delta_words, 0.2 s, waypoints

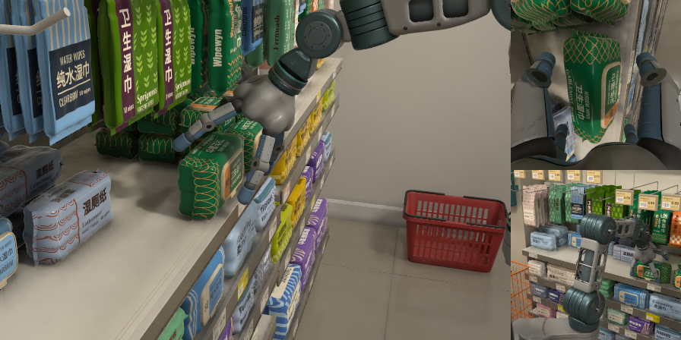R -40 362 1016, -55 82 15, 37 40 -84, 160, tips 0 -93 158, 93 0 158, 0 93 158, -93 0 158. Camera 443, 1 36 93, 100 -3 0

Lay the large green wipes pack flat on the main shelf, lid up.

R left 9 down 3 away 3 tipright 2 close 3t500505500i495500500m500495500r505500500
